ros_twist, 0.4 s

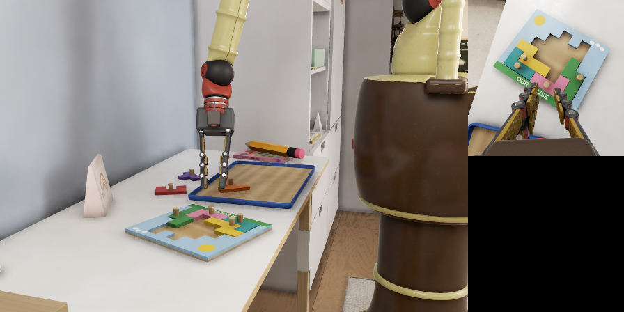R 472 354 93, -14 39 -91, 93 36 1, 30. Camera -53 1347 400, 42 -88 -22, -91 -42 -1

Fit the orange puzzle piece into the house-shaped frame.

twist: {linear: {x: 0.072, y: -0.261, z: 0.004}, angular: {x: 0.02, y: 0.00, z: -0.23}}
gripper: {position: 0.030}
